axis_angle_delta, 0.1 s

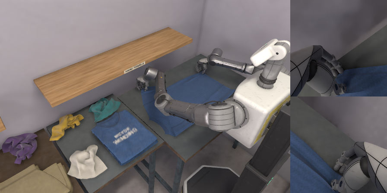R 692 -457 16, -6 0 -100, 100 1 -6, 23, tips 16 32 133, 24 70 134, 6 72 134, -12 73 131. L 827 54 17, -7 0 -100, -100 0 7, 26, tips 15 -30 134, 25 -71 135, 6 -74 135, -11 -73 131. Base. Camera -201 887 1139, 57 -47 -67, -64 -77 0

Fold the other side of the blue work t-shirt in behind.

right position: -0.3 0.1 -0.3; rotation: 0.00 1.00 0.01 0.5; gripper: 2.1; thumb: 0.1 0.5 0.0; index: 0.0 0.1 0.1; middle: 0.0 0.0 0.0; ring: 0.0 -0.4 0.0
left position: -0.4 0.0 -0.4; rotation: 0.18 0.98 -0.01 0.9; gripper: 2.2; thumb: 0.1 -0.5 -0.1; index: 0.0 0.1 0.0; middle: 0.0 0.1 0.0; ring: 0.0 0.4 0.0
base: 0.0 0.0 0.0
